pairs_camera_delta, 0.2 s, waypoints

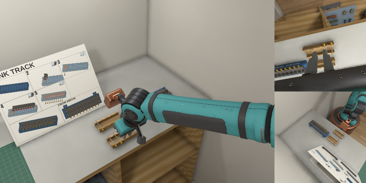R -42 162 970, -20 54 82, -81 38 -45, 15. Camera 824, 0 -77 -64

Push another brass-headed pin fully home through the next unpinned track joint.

position x=-16 y=+30 z=+7 rotation rx=-0.4 ry=-0.3 rz=+0.1
